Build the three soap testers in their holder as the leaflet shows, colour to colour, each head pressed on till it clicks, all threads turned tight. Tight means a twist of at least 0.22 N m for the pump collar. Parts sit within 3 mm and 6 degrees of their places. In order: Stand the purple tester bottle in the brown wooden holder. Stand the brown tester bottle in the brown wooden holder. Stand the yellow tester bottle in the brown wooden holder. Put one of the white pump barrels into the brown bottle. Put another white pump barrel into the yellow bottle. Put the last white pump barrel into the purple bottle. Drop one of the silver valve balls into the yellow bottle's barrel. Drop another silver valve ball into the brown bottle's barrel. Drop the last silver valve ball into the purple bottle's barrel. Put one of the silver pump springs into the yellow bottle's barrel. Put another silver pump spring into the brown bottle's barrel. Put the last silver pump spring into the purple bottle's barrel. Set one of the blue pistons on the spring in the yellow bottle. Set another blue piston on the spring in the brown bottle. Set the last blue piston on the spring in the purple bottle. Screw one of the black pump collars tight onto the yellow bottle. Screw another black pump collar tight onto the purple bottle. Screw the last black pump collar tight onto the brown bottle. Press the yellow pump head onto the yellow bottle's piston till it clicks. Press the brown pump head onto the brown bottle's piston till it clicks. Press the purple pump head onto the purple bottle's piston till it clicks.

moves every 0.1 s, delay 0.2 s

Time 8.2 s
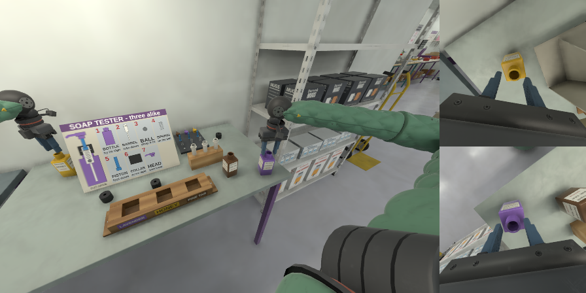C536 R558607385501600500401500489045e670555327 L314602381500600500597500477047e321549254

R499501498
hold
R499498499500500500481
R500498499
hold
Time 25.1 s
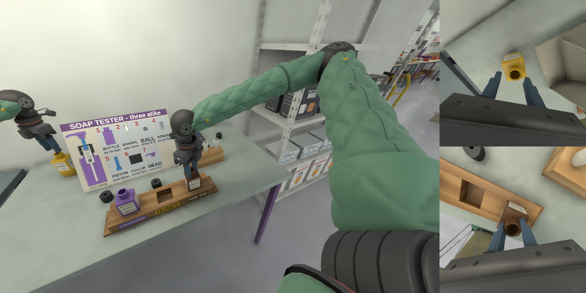C536 R474608354500600500544500590030e591514379 L314602381500600500597500477047e322548253

L502518500
L501511499
hold
hold
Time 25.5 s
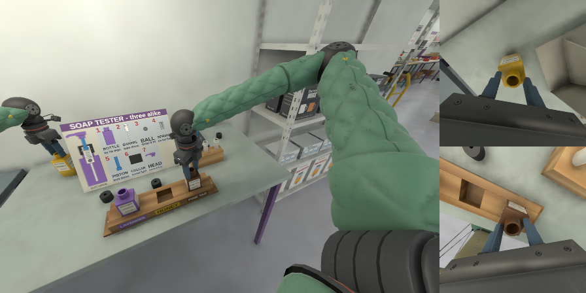C536 R474608354500600500544500590044e591514379 L316609381500600500597499476047e322552253

L502497499500500501480
hold
L502498500
hold
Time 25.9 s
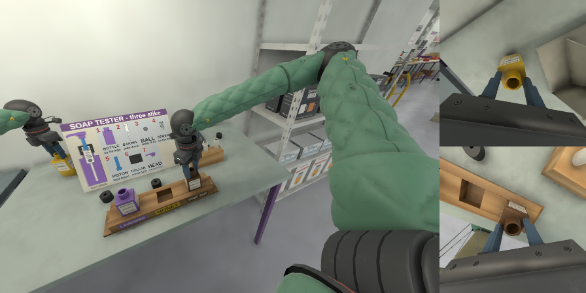C536 R474608354500600500544500590044e591514379 L316611381500600500597500477047e321552253

hold
L501498499500500500495
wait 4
L503498500
hold
hold
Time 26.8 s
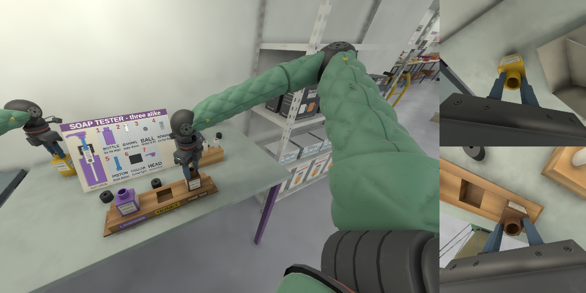C536 R474608354500600500544500590044e591514379 L316611381500600500597500476031e321552253

hold
R501488500 L501486499
R502477502500502500497 L502473498
R508470515500510500500 L507457492501499500500
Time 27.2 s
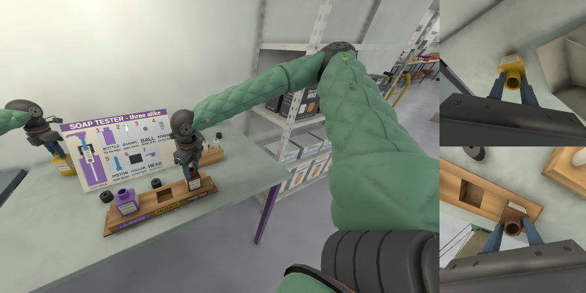C536 R474608354500600500544500590044e591514379 L316611381500600500597500477031e322552253

R515472531500520501500e521495491 L512449484e501481495
R521480545500528500500e525499491 L519446475500499500500
R524487553500533500496e523504492 L526451467
R524494556500535500500e520507494 L531459462499498500500
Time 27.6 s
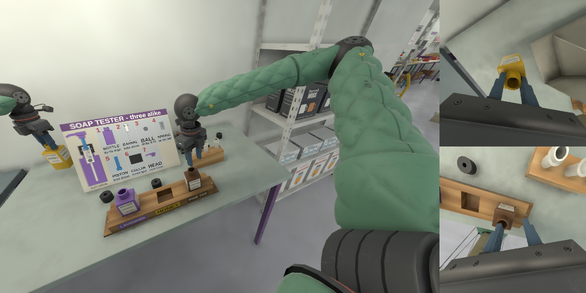C536 R477597363500600500560500580041e598511375 L319593376500600500597501477031e321546250

R524496557501535500500e516507496 L534465460499497499500
R524498555501534499500e511507498 L537470461500497499500
R524499555500534500496e508507499 L541473459
R522502550500531500500 L545477460499498499500
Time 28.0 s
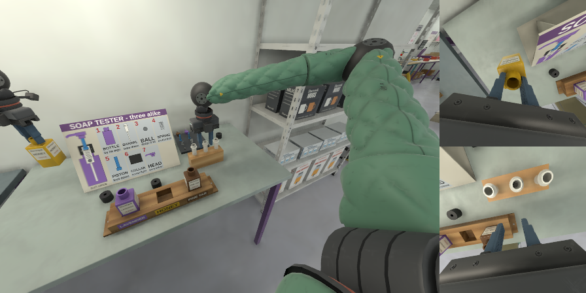C536 R487595387500600500591500540037e609512371 L332577361500600500598500480031e317539237

R519504542501526500500 L548479463499497499500
R513508528501518499500 L551483466499497500500
R506509514501509499500 L553486469500497500500
R502506505501503500500 L556488472500497499500e502492502
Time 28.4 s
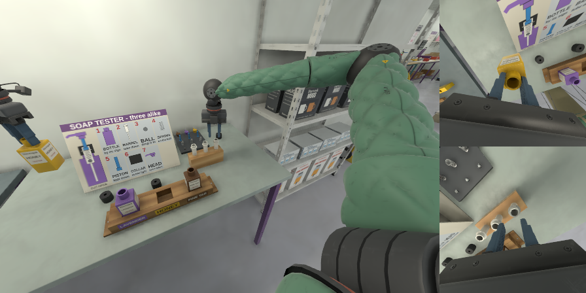C536 R495597407500600499600500499033e614515370 L351568345500600500599500484031e315537227

L557490475499497499500e503491508
L560493480499497499500e505491517
R500498499500500500500 L563496484500497500500e506492523
L562500490500497500500e508492530
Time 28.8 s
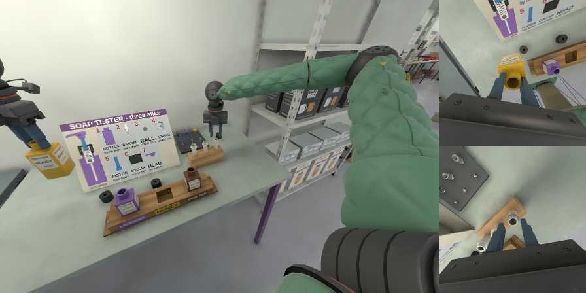C536 R496599409500600500600500494033e614516371 L374564335500600500599500488031e315533225

L564503494e511491537
L564506499499498499500e513492543
L563509502500497499500e516494547
L561512505500497499500e519495550
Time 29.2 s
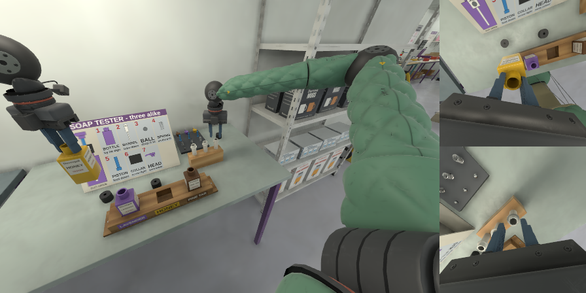C536 R496599409500600500600500494033e614516371 L400564331499600500600501492031e318528235

L560517508500497500500e522496553
L557522511e524500554
L553527513500498499500e524505551
L546534513500498499500
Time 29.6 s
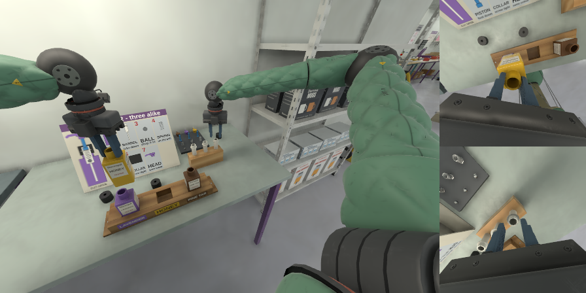C536 R496599409500600500600500494033e614516371 L422570334499600500600501496031e326524254

L538539511
L525538507501499500500
L513532503
L505526500
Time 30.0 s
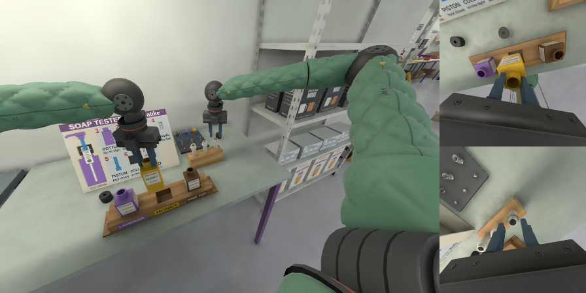C536 R495599409500600500600500494033e613516370 L443586340500600499600500498031e335527273

L501517499
L500509499
hold
hold
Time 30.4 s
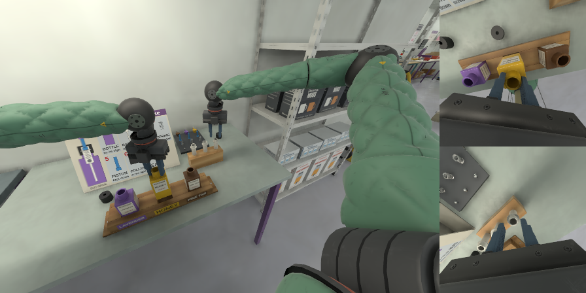C536 R495599409500600500600500494033e613516370 L446596341500600500600500499031e337533278

hold
hold
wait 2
R499498498 L499498498
R498498497 L498499498
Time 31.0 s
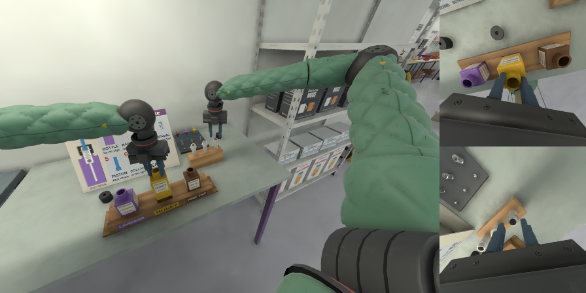C536 R495599409500600500600500494033e613516370 L446597341500600500600500499031e337534279

L498499498
R498498498
R499498499
hold
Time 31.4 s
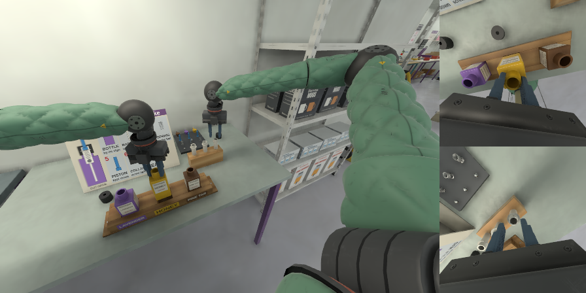C536 R495599408500600500600500494033e613516370 L445597341500600500600500499031e336534278

hold
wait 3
L500501497
L501505497
L501509497
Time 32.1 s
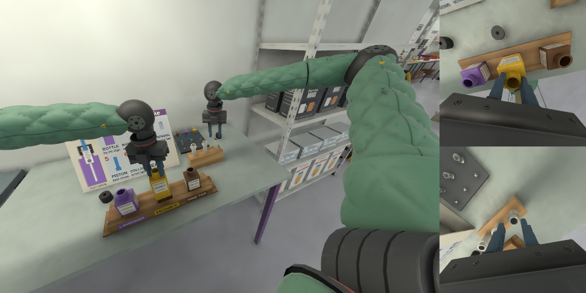C536 R495599408500600500600500494033e613516370 L445597340500600500600500499031e336534278

L500512498
L500514499e501510504
L500515499e501510504
L500514498e500510503
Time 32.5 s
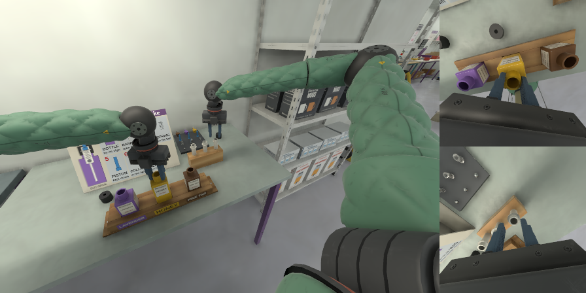C536 R495599409500600500600500494033e613516370 L446602340499600500600501499031e336536279

L499513498e499512502
L499507498e500509502
L500502499e500505502
hold
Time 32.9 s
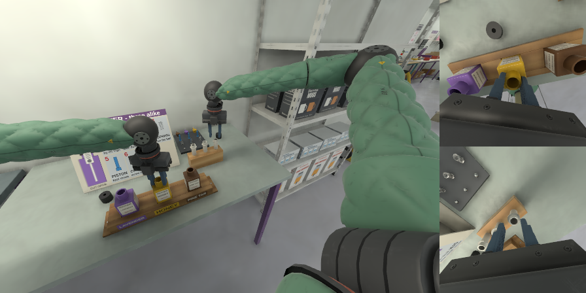C536 R495599408500600500600500494033e613516370 L446608340499600500600501499031e336539279

hold
hold
hold
R501504498 L499498498500500500513
R502510498
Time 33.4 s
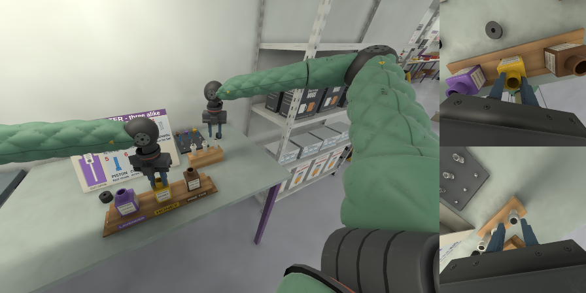C536 R495599408500600500600500494033e613516370 L446609340500600500600500499031e336540280

R502513499e493505505
R501512499 L500499499
R500507498
hold
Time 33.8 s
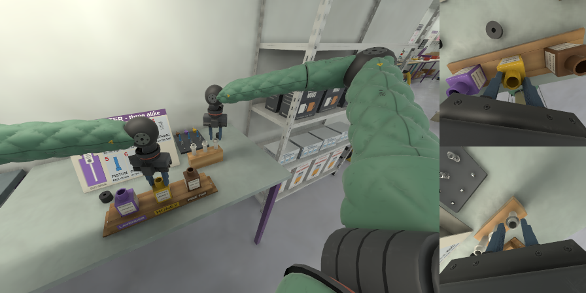C536 R496603409500600500600500494033e613517371 L446608340499600500600501499044e336539279

hold
R499498499500500500485
hold
hold
hold
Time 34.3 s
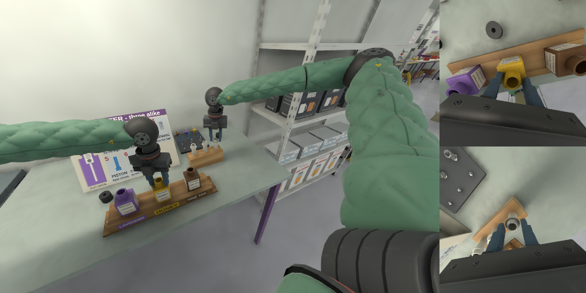C536 R495605408500600500600500494033e613517371 L446608340500600500600500499044e336540279

hold
hold
R500486498500500500496 L500487499
R500471498 L497475499500499499500
R500453498e498485496 L483467501500494500500
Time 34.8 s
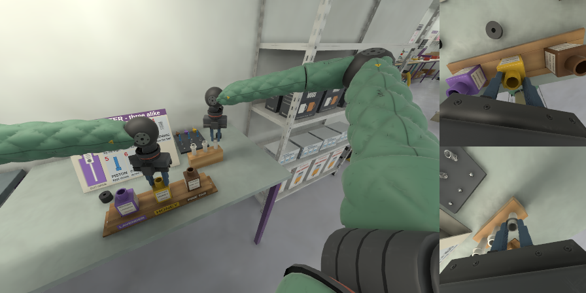C536 R495605409500600500600500494021e613517371 L446608340500600500600500499044e336540279

R499443495e496480494 L466467504500488500504
R492444482501502500500 L452471507500482500500
R485457466500503499500 L444479508500479500506e481497466
R479469452500504499500 L441482511500478500500e482496466
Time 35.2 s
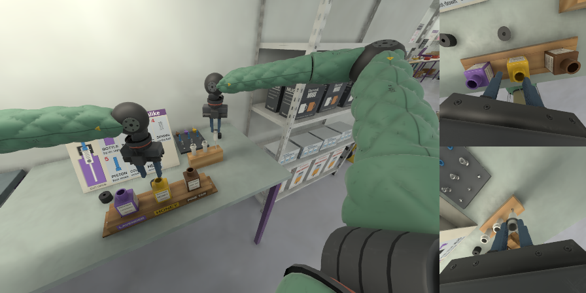C536 R495588408499600500600501494021e614511367 L439597341500600500600500508044e333534273

R476478444500505500500 L440485511500478500500
R475484441500505500500 L441486510500478500500
R475486440499505500500e475480502 L441487510500478501504
R474488439499506500500e471477501 L441490510501478501500
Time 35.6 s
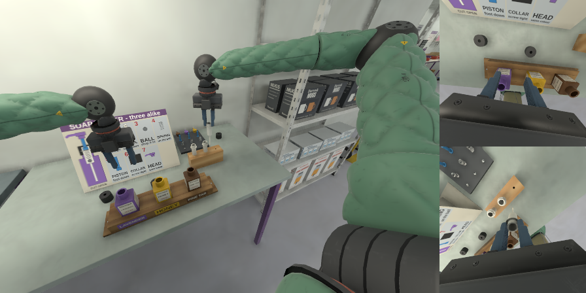C536 R488574390500600501599500488021e612503366 L415589346501600499592500538050e325532257

R475492439499506500500e469478501 L444493509501479501500
R478505447499505500500e469486505 L458499506500484500500
R482519458500504500500e470493509 L472502505500489500500
R491534476e476506513 L487503503
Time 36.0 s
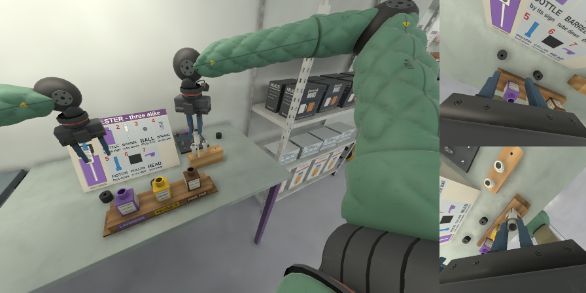C536 R478570365500600500598500480021e602493365 L390585350500600500576500565054e320533245

R498541492e484515515 L498500501500499501500
R502534499499500501500e490516513
R503522500
R502508499
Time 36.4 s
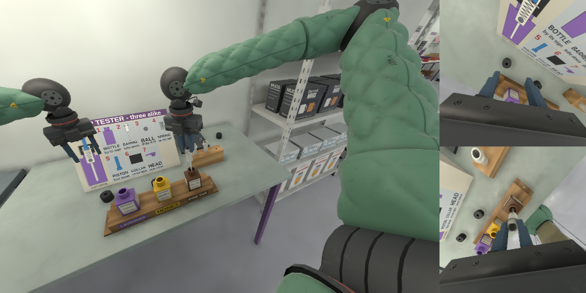C536 R473582354501600500597499477021e594493369 L383587352501600500569500573054e320534243

hold
R500498499
hold
hold
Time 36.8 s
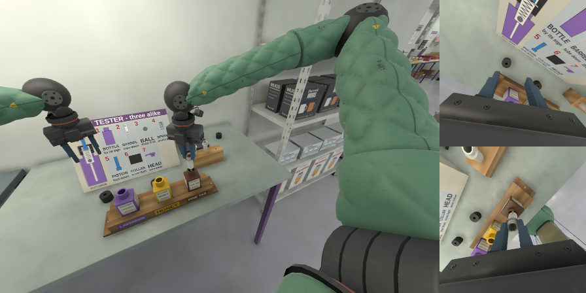C536 R473588354500600500597500477021e592495370 L383586352500600500569500573054e319534242

L501499500
hold
hold
L501498499
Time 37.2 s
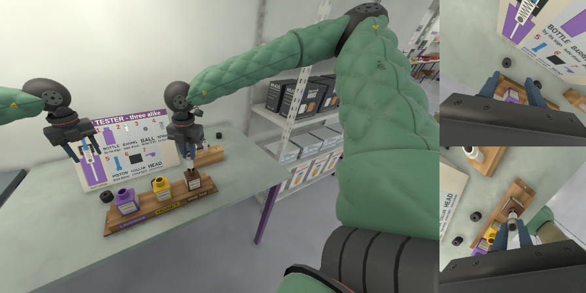C536 R473588354500600500597500477021e592495370 L383587352500600500569500572054e319534242

hold
L502498500
R502499500 L503498500
hold
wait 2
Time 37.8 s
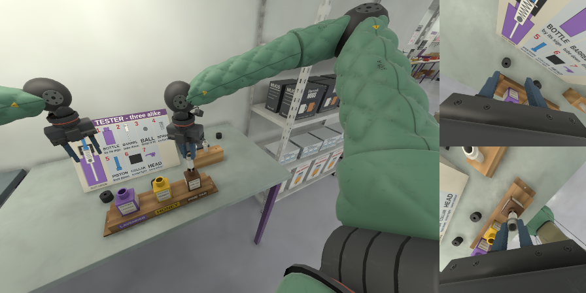C536 R473588354500600500597500477021e593495370 L383586352500600500569500572054e320534243

R501499499
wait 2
R501502499
R500506498
R500511498
R500515499
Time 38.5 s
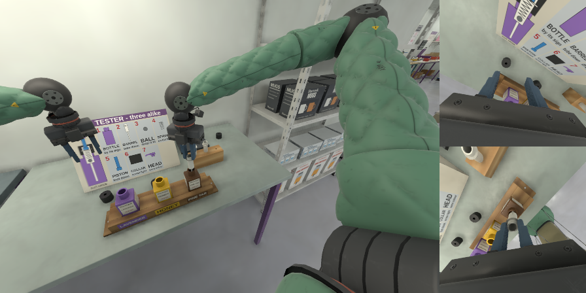C536 R473589354500600500597500477021e593495370 L383586352500600500569500572054e319534243

R501518499
R501519499
R501519499e490508507
R501517499
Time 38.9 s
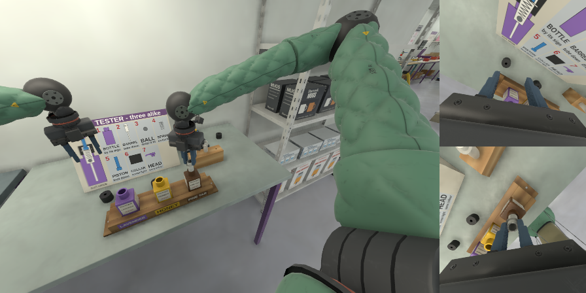C536 R473596354500600500597500477021e591498372 L383586352500600500569500572054e320534243

R501509499
hold
hold
R501499499500500500510
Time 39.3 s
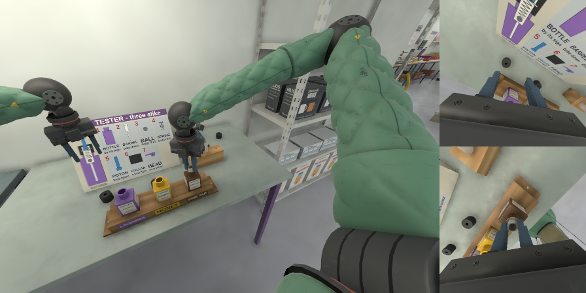C536 R473602354500600500597500477021e589500374 L383586352500600500569500572054e320534243

hold
hold
hold
R501496500
R501487500
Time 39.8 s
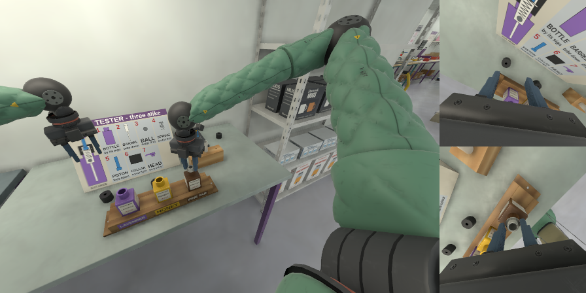C536 R473602354500600500597500477031e588500374 L383586352500600500569500572054e320534243

R502479503
R506479521
R510485541
R512492554e516512501
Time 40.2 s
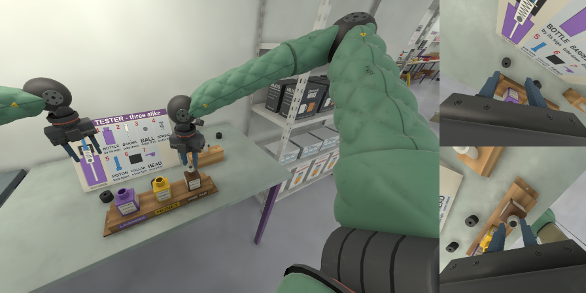C536 R473597356500600500597500477031e590499373 L383586352500600500569500572054e320534243

R513497559e513513502
R514500559e509515504
R514502557e506516505
R512503551e501514506
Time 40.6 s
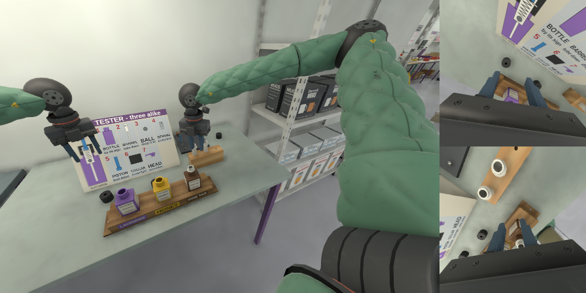C536 R477594376500600499597500477031e598503372 L383586352500600500569500572054e319534243

R510506545e498514507
R506508530e494510507
R504509515
R501505505
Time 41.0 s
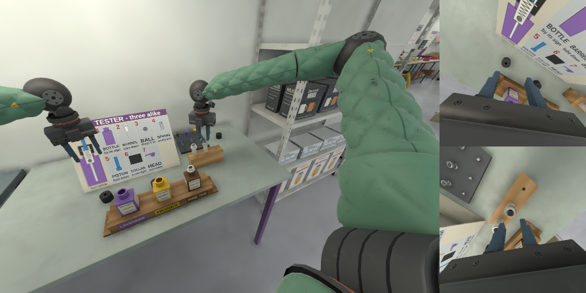C536 R482597400500600499597500477031e602508373 L383586352500600500569500572054e319534242

hold
hold
hold
R501499499
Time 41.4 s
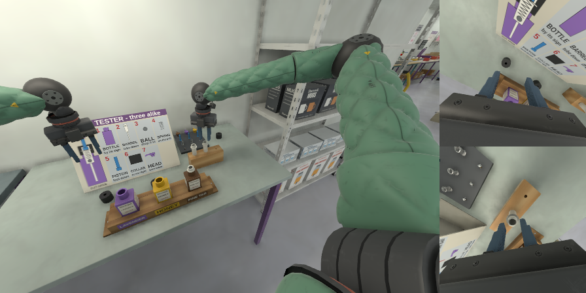C536 R483599402500600500597500477031e602510373 L383586352500600500569500572054e319534242

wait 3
R500504499
R500510498
R500513498
R500512499
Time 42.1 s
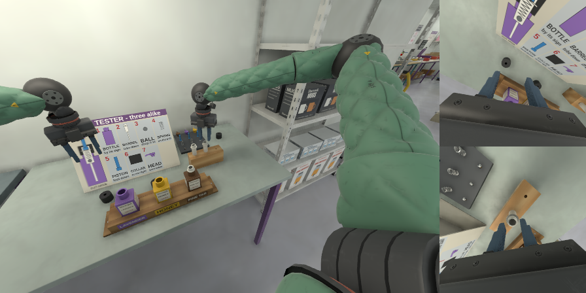C536 R483600402500600500597500477031e602510374 L383586352500600500569500572054e319534242

R500506499
R500501499
hold
R501498499500500500487
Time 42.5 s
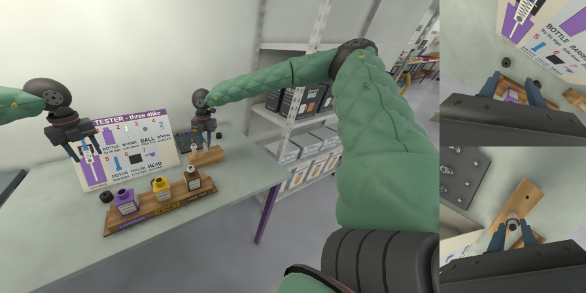C536 R483605402500600500597500477031e601512375 L383586352500600500569500572054e319534242

hold
hold
R500499499
hold
hold
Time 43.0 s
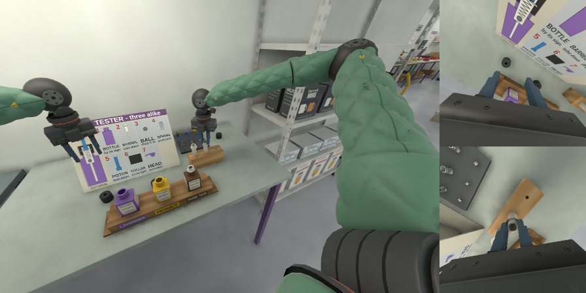C536 R483605402500600500597500477021e601512375 L383586352500600500569500572054e319534242

hold
R501486499
R501471499e498491497
R500453499e499484494
R499442496e497481493
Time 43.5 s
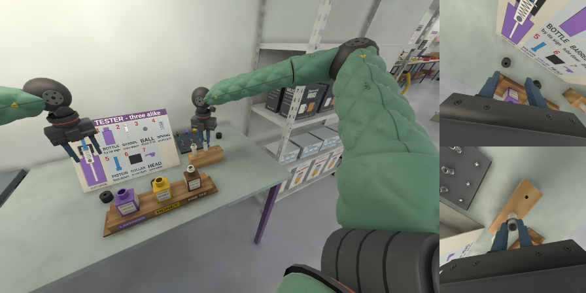C536 R483603402500600500597499477021e601512374 L383586352500600500569500572054e319534242

R493440487e494478493
R485448474e487478495
R476462460e479479498
R470474450e472480500
